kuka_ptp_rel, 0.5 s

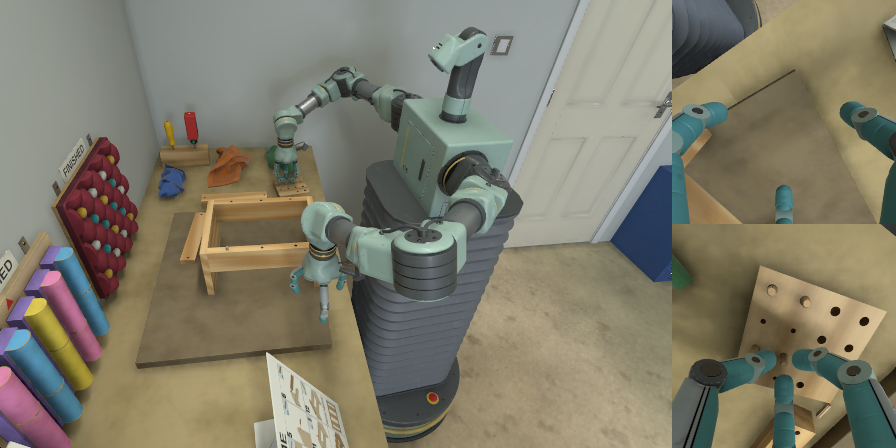R joints 81 79 -105 103 -120 79 98, 384 -488 59, 0 0 -100, 8 100 0, 17, tips 0 -17 146, 15 8 147, -14 8 147. L joints 108 47 -120 125 -113 82 137, 401 218 164, 0 0 -100, 8 100 0, 108, tips 0 62 147, 53 -32 147, -54 -31 147. Torso joints 426. Base. Camera 555 828 900, -22 -75 -63, -97 24 6

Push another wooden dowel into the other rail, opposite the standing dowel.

R: PTP_REL {A1 -1.07, A2 -0.47, A3 -0.05, A4 -0.79, A5 0.26, A6 -1.22, A7 0.28}
R: GRIP(16.5)
R: SET_thumb({thumb_x 0.0, thumb_y 2.2, thumb_z -0.4})
R: SET_index({index_x -1.6, index_y -1.4, index_z -0.2})
R: SET_middle({middle_x 2.1, middle_y -1.1, middle_z -0.1})
L: GRIP(108.1)
